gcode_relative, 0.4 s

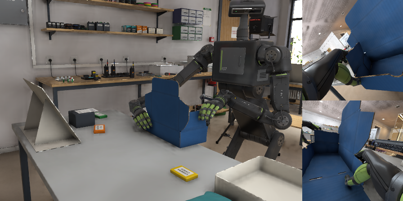R 548 -129 808, -10 73 -67, 62 58 53, 55, tips 19 14 121, 21 85 125, 4 84 125, -12 85 122, -28 87 109. L 430 123 879, 59 20 -78, -73 -28 -62, 77, tips 14 -2 125, 20 -93 126, 4 -96 126, -12 -91 122, -28 -93 108. Base. Camera 1286 893 1202, -57 -80 -20, -81 58 1

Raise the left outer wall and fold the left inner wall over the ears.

T1 G91 G1 X1.0 Y0.3 Z-1.2 A-0.1 B2.1 C0.0 S67.0
T2 G91 G1 X5.3 Y0.4 Z-0.5 A0.0 B0.0 C0.0 S78.6
T2 M100 (thumb) 0.0 1.3 -0.4
T2 M100 (index) 0.8 -1.5 -0.4
